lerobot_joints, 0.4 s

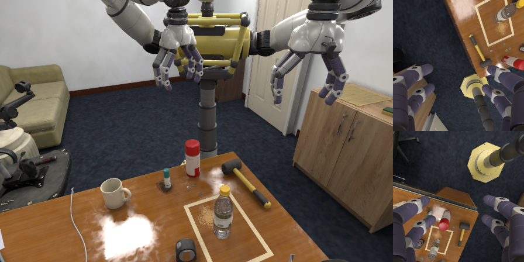R joints 138 19 -114 105 -46 79 111, 536 -73 372, -3 -3 -100, -76 66 0, 141, tips 29 -88 234, 29 78 234, -29 78 234, -29 -79 234. L joints 127 42 -112 84 -64 97 -47, 735 407 408, 0 0 -100, 8 -100 0, 144, tips 29 89 235, 29 -80 235, -29 -80 235, -29 81 235. Torso joints 561. Camera 1514 160 721, -84 -14 -53, -15 99 -1
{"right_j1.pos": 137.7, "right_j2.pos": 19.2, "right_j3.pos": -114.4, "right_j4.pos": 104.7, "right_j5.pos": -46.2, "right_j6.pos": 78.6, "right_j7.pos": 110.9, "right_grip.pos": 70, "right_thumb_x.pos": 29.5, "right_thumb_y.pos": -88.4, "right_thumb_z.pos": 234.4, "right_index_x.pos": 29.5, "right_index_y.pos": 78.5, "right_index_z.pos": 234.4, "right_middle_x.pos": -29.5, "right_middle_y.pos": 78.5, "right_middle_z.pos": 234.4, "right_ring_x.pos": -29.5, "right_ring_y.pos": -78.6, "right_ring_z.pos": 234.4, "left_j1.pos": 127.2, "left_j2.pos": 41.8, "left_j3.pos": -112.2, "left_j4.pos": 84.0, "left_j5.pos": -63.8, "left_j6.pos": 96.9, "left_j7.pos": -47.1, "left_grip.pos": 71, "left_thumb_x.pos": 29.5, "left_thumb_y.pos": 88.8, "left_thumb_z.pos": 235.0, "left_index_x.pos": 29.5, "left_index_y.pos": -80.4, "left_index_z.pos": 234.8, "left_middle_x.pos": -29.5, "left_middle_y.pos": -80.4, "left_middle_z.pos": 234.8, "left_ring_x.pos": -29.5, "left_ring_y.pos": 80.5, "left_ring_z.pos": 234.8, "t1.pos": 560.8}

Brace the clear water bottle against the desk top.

{"right_j1.pos": 130.6, "right_j2.pos": 12.8, "right_j3.pos": -111.3, "right_j4.pos": 94.2, "right_j5.pos": -51.5, "right_j6.pos": 83.8, "right_j7.pos": 84.3, "right_grip.pos": 56, "right_thumb_x.pos": 29.5, "right_thumb_y.pos": -72.2, "right_thumb_z.pos": 234.4, "right_index_x.pos": 29.5, "right_index_y.pos": 66.2, "right_index_z.pos": 234.4, "right_middle_x.pos": -29.5, "right_middle_y.pos": 66.2, "right_middle_z.pos": 234.4, "right_ring_x.pos": -29.5, "right_ring_y.pos": -66.3, "right_ring_z.pos": 234.4, "left_j1.pos": 127.2, "left_j2.pos": 42.0, "left_j3.pos": -112.1, "left_j4.pos": 84.1, "left_j5.pos": -63.7, "left_j6.pos": 96.9, "left_j7.pos": -47.1, "left_grip.pos": 59, "left_thumb_x.pos": 29.5, "left_thumb_y.pos": 73.8, "left_thumb_z.pos": 235.0, "left_index_x.pos": 29.5, "left_index_y.pos": -68.6, "left_index_z.pos": 234.8, "left_middle_x.pos": -29.5, "left_middle_y.pos": -68.6, "left_middle_z.pos": 234.8, "left_ring_x.pos": -29.5, "left_ring_y.pos": 68.8, "left_ring_z.pos": 234.7, "t1.pos": 560.9}
